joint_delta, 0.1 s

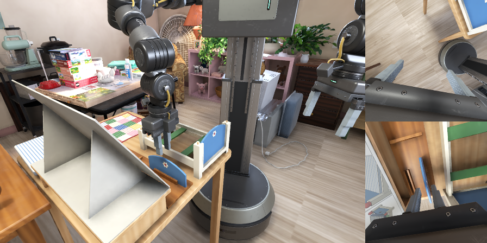R joints 80 18 -114 73 -62 -1 76, 568 -192 123, 0 0 -100, -94 34 0, 26. L joints 95 41 -118 115 -57 -7 97, 473 244 231, 8 -15 -99, -89 -45 0, 110. Torso joints 828. Base. Camera 1055 44 491, -84 -29 -46, -31 95 -3

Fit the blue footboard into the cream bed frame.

R494497499491505497497500 B500500500
